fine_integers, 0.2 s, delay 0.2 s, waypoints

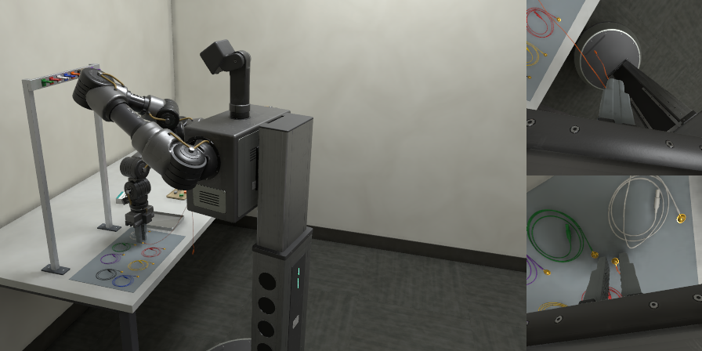R 472 21 743, 0 0 -100, 3 -100 0, 15. L 247 1 990, -13 -20 -97, -79 -57 23, 0. Base. Camera -708 1257 1659, 44 -82 -37, -88 -48 2
47242,2134,74259,-31397,-496,43,1514,24705,115,99032,25887,-13056,-371,0,0,0,0

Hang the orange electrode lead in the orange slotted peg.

47242,2134,73259,-31387,-502,17,1218,24775,105,99095,25884,-13055,-369,0,-1,-2,13
